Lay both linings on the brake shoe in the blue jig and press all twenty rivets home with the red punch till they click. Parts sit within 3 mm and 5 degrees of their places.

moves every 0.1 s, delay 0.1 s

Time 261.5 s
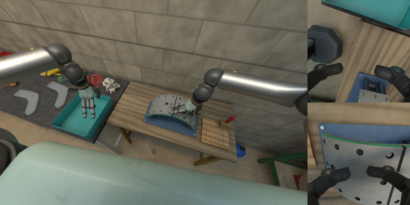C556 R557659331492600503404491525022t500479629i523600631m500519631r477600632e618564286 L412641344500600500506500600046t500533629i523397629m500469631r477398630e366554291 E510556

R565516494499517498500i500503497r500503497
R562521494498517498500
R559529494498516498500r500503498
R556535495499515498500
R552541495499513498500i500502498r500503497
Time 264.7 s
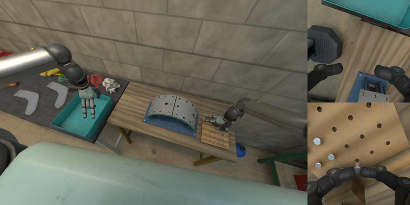C556 R613698326499600501428499570005t500486629i523593637m500509631r477593637e628575269 L412640344500600500506500600046t500533629i523397629m500469631r477398630e365554291 E510556

R459455499504487506500
R455458500504485507500i500497502r500497502
R452462500505484508500
R450465501506483508500
R448469501506483508500
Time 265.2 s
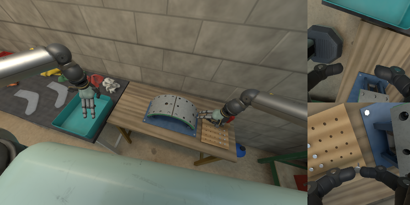C556 R589675327486599508414484547005t500486629i523588640m500509631r477588640e632567265 L412640344500600500506500600046t500533629i523397629m500469631r477398630e365554291 E510556

R445472501506482509500e497494508
R444476501506481509500e494494513
R444480501506481509500
R449486501505483508500
R459492501504487507500
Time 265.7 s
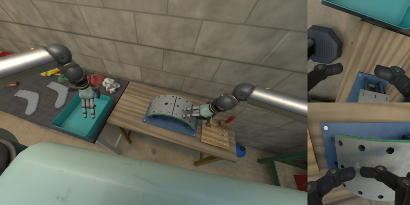C556 R559662329467594511407466513005t500486629i523587641m500509631r477587641e630566271 L412641344500600500506500600046t500533629i523397629m500469631r477398630e365554291 E510556

R473501501503492504500
R486509500502497502500
R495508499
R500503499
R501500499500500500500
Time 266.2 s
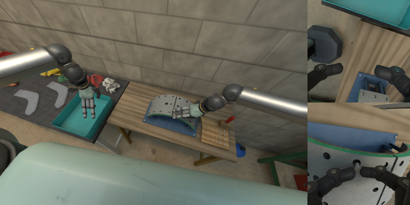C556 R548663329461591511408461503005t500486629i523587641m500509631r477587641e627569273 L412641344500600500506500600046t500533629i523397629m500469631r477398630e365554291 E510556

hold
hold
R500502499
R500504499
R499505499
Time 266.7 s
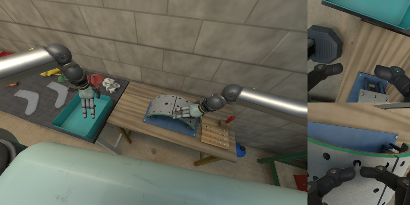C556 R548664329461592511408461503005t500486629i523587641m500509631r477587641e627569274 L412641344500600500506500600046t500533629i523397629m500469631r477398630e365554291 E510556

R499504499
R498504499
R498504499
R499504500
R499504500
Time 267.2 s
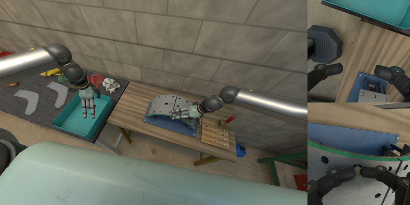C556 R547667330461592511408461503005t500486629i523587641m500509631r477587641e626571275 L412641344500600500506500600046t500533629i523397629m500469631r477398630e365554291 E510556

R499504499
R499503499
R499502499
R500499499
hold
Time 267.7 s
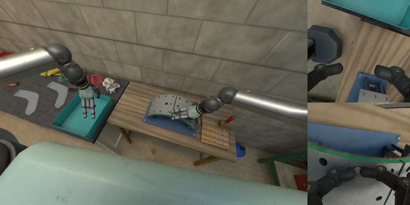C556 R546668330461592511408461503006t500486629i523587641m500509631r477587641e625572275 L412640344500600500506500600046t500533629i523397629m500469631r477398630e365554291 E510556

hold
hold
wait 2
Rm500494497
R500500498t500501500m500497499
R500501499t500499500m500500499
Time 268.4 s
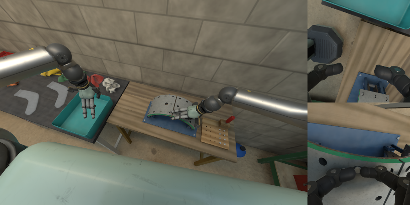C556 R546668330461592511408461503005t500486629i523587641m500509631r477587641e625572275 L412641344500600500506500600046t500533629i523397629m500469631r477398630e365554291 E510556

Rm500501500
R500501499
Rt500498500m500502500
Rt500497501m500503501
Rt500492501i500502499m500508501r500502499
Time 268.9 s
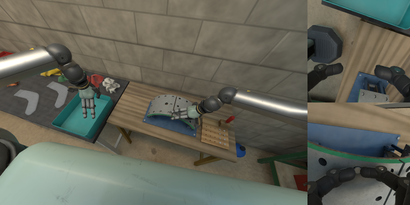C556 R546668330461592511408461503006t500486628i523587641m500510630r477587641e625572275 L412641344500600500506500600046t500533629i523397629m500469631r477398630e365554291 E510556

Rt500490501i500508494m500511501r500508494
R501498498t500490501i500510493m500511501r500510493
R504494497t500492501i500510492m500509500r500510492
R512486495500499499500t500498501i500508494m500502500r500508494
R523482490500498497500t500503500i500504496m500498500r500504496
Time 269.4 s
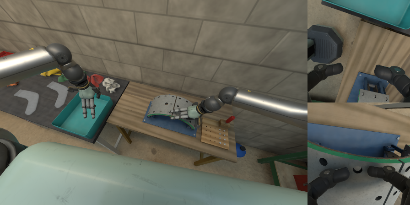C556 R548667329461592511408461502029t500476629i523598633m500522631r477598633e627570273 L412641344500600500506500600046t500533629i523397629m500469631r477398630e366554291 E510556

R539492483499496494500m500496500
R552508476499494491500i500504496r500504496
R556521474499493490500i500502498r500502498
R555529475498493490500e509499483
R552534476498493491500t500501500e506501487
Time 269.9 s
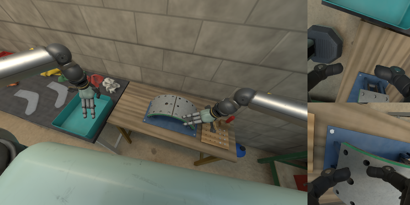C556 R571670319474596506404474494022t500479629i523598634m500519630r477598633e634567262 L412640344500600500506500600046t500533629i523397629m500469631r477398630e365554291 E510556

R551536477499493491500i500502498r500505495
R550539476499494490500
R549539477499494490500
R549538477499494491500
R547536478499494491500
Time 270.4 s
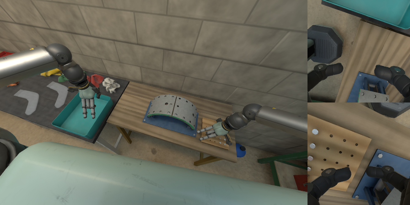C556 R599690306490599501402490482021t500479629i523595635m500519630r477598633e636571255 L412641344500600500506500600046t500533629i523397629m500469631r477398630e365554291 E510556

R539531482500495492500i500505496e498508500
R527524487500496495500
R515520493500498497500
R505517497i500504496
R500509499i500503497
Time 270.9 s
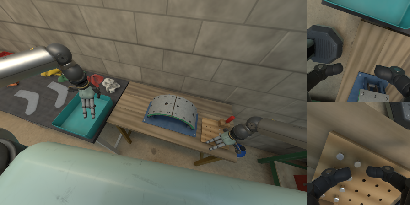C556 R615706300500600500403500475021t500480629i523600632m500519630r477598633e634575256 L412641344500600500506500600046t500533629i523397629m500469631r477398630e365554291 E510556

Ri500503497
hold
hold
R500500500t500501500m500498500
R499501500t500505500m500495500
R499500500
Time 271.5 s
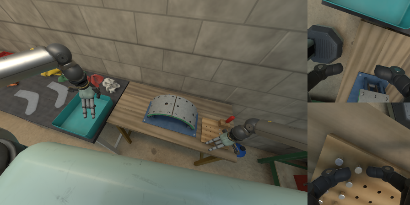C556 R615707299500600500403500475020t500480629i523599632m500518630r477598633e634576256 L412641344500600500506500600046t500533629i523397629m500469631r477398630e365554291 E510556

Rm500495500
Rt500503500m500495500
Rt500503500m500495500
Rt500504500m500495500
Rt500504500m500495500
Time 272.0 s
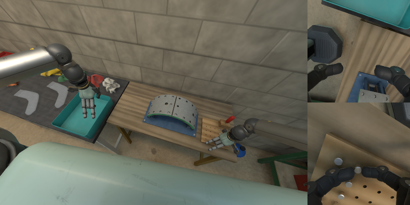C556 R615707300500600500403500475008t500485629i523599632m500510631r477598633e634576256 L412641344500600500506500600046t500533629i523397629m500469631r477398630e365554291 E510556

R500499499t500500499i500503497m500498499
R500498499t500502498i500500499m500495496r500502498
R500497499i500498502r500499501
R500493499t500504498i500497502m500494497r500498502
R498482500i500498502m500495498r500498501
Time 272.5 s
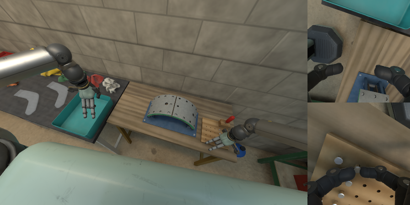C556 R614706300500600500403500475006t500486629i523596635m500509630r477596635e634575256 L412641344500600500506500600046t500533629i523397629m500469631r477398630e365554291 E510556

R493472502500501503500i500498502r500498501
R478468510501504509500i500496503r500498501
R462469517502506515500i500497502m500494497r500494504
R454470522503507518500i500498502m500493497r500493504
R452469523503508519500t500504498i500499500r500493504
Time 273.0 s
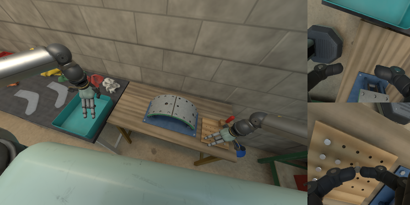C556 R602691306484599503403485481005t500486629i523590639m500509631r477591638e637570252 L412641344500600500506500600046t500533629i523397629m500469631r477398630e365554291 E510556

R453470522503508519500m500493496r500493504e500496503
R453471522503508519500i500498501r500493504e499498505
R452470522503508520500i500494504r500493504e499501503
R453471521503507519500e498504504
R459476519502506517500
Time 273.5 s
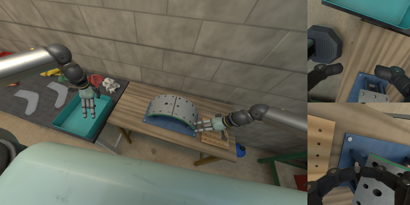C556 R576675318452587513412453494005t500486629i523586641m500509631r477580644e637569253 L412640344500600500506500600046t500533629i523397629m500469631r477398630e365554291 E510556

R465483516502505514500i500499500
R475496510502503508500
R484505505501502504500
R493506501i500497501r500499500
hold
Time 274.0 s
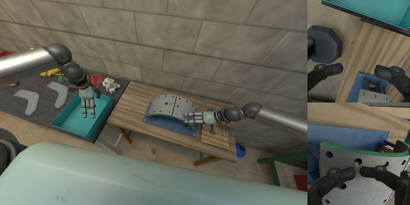C556 R561671325439577518421438499005t500486629i523584642m500509631r477579645e635573255 L412640344500600500506500600046t500533629i523397629m500469631r477398630e365554291 E510556

Ri500496502
Ri500496502
R499500499
R498501500
R496502501
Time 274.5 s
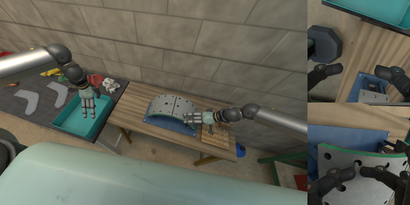C556 R561671325439577518421438499005t500486629i523578645m500509631r477578645e635573256 L412640344500600500506500600046t500533629i523397629m500469631r477398630e365554291 E510556

R496502501
R497503500
R498503500
R497503500
R497503500
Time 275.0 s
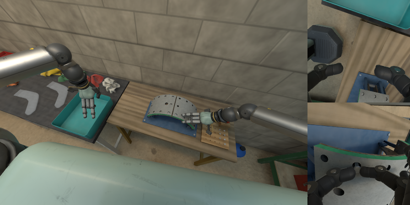C556 R559673326439577518421438499005t500486629i523578645m500509631r477578645e634574257 L412640344500600500506500600046t500533629i523397629m500469631r477398630e365554291 E510556

R497503500
R498503500
R497504499
R498503499
R500499499
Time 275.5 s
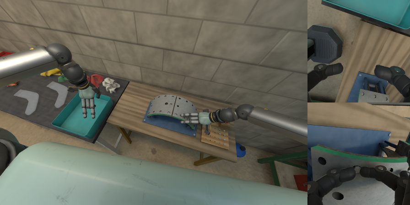C556 R558675327439577519421438499005t500486629i523578645m500509631r477578645e633576259 L412640344500600500506500600046t500533629i523397629m500469631r477398630e365554291 E510556

hold
R500499499
hold
hold
hold
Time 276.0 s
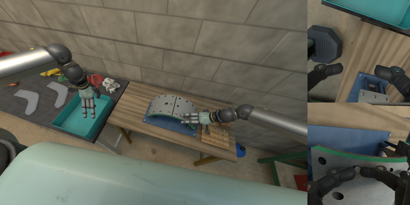C556 R558675326439577518421438499005t500486629i523578645m500509631r477578645e633575258 L412640344500600500506500600046t500533629i523397629m500469631r477398630e365554291 E510556

R499500499t500503499m500494497
R499501499t500501500m500498499
Rt500499500m500501500
hold
Rt500498500m500501500
Rm500502500
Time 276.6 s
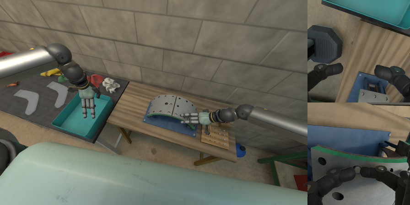C556 R558675327439577519421438499006t500486628i523578645m500510630r477578645e633576258 L412640344500600500506500600046t500533629i523397629m500469631r477398630e365554291 E510556

Rt500496501m500504501
Rt500494501m500506501
Rt500493501m500506501
R499500499t500494501m500506501
Rt500495501
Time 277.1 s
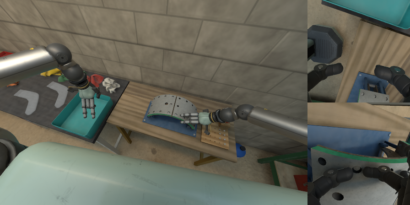C556 R558675327439577519421438499016t500481628i523578645m500515630r477578645e633576259 L412640344500600500506500600046t500533629i523397629m500469631r477398630e365554291 E510556

hold
Rt500497502
Rt500501502i500523485m500501501r500525484
R502499498500499499500t500500501i500519489m500501500r500519489
R511495495500499498500t500500501i500514491
R524492492500498495500i500509493m500501500r500508493
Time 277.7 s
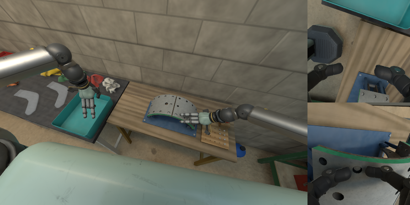C556 R559674326440578518420440498020t500480629i523596635m500517631r477596635e634575257 L412640344500600500506500600046t500533629i523397629m500469631r477398630e365554291 E510556

R540502487498496489500m500501500
R551516484497493483500m500501500
R556523482497492481500
R557524482497491480500e500493504
R557525482497491479500e499495505
